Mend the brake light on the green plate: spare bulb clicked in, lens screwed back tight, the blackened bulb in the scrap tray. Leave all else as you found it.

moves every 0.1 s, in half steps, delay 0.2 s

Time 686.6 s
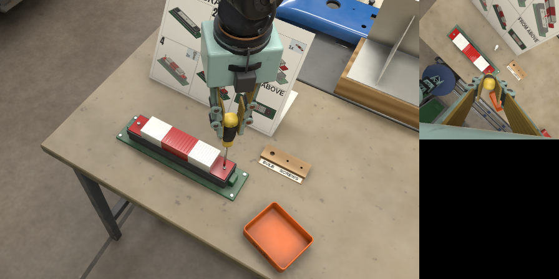C557 R516660367500600500599500511031e439503315

R500500498500534500500
R500502498500566500500
R500508498500552500500
R500512498500514500500
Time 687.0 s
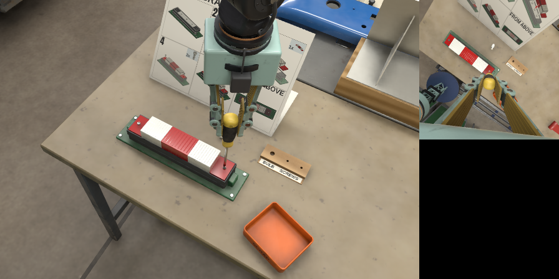C557 R516661367500600500600500492031e439503315

R500510500500470498500
R500504500500436500500
R502502500500420500500
R502502500500416500500
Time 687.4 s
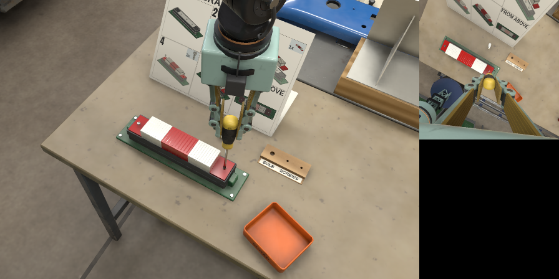C557 R516662367500600500600500492031e440503315

R500502500500414498500
R500502502500414498500
R502502502500416500500
R502502502500416500500
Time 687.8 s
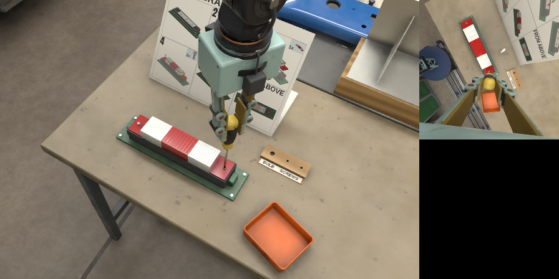C557 R516662367500600500586500552031e440504315

R500502502500416500500
R500502502500416498500
R500502502500416498500
R500502500502416500500
